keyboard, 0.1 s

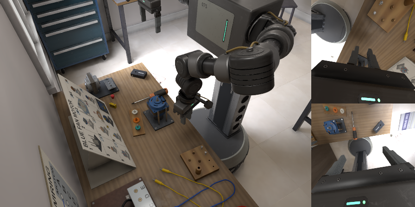R -48 519 949, 0 100 0, -53 0 85, 110. L 88 771 617, 0 100 0, -69 0 -72, 26. Base. Camera 895, -4 74 68, 100 5 0

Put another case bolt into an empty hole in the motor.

L> d11 f6 s16 e4
